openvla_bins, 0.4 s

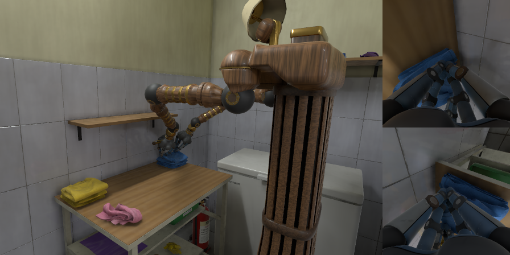R -125 179 1821, -57 77 29, 20 48 -86, 2, tips 0 -8 183, 11 0 184, -4 14 182, -10 1 184. L -219 198 1678, -35 72 60, -92 -39 -5, 0, tips 0 7 182, 11 -2 184, -5 -13 182, -12 0 184. Base. Camera 592, 3 -98 -17

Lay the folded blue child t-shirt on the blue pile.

125 121 127 133 124 130 0 128 128 128 128 128 128 128 128 128 128 128 128 128 121 134 132 125 130 0 128 128 128 128 128 128 128 128 128 128 128 128 128 128 128
